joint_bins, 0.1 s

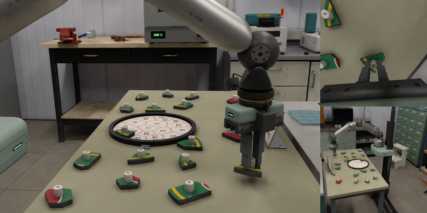R joints -15 54 -14 71 14 56 57, 682 75 46, 0 0 -100, 85 53 0, 16. Torso joints 513. Base. Camera 585 -591 354, -13 95 -28, 99 13 -2

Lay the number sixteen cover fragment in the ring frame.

127 124 131 130 125 130 118 0 128 128 128 128
